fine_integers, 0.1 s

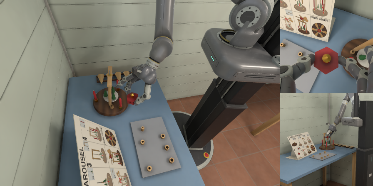R 478 125 222, 43 40 -81, 61 -79 -7, 49, tips 0 -38 175, 30 98 176, 0 35 178, -30 94 176. Base. Camera 473 573 774, -4 -65 -76, -100 -1 6
47841,12456,22229,-26207,-8696,-8113,4915,0,-3755,17541,3034,9787,17556,0,3490,17750,-3034,9413,17590,0,0,0

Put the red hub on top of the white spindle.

51213,11536,26416,-27347,-6709,-8592,3424,0,-1150,16757,3034,9780,17561,0,-230,16354,-3034,9421,17583,6,1,3
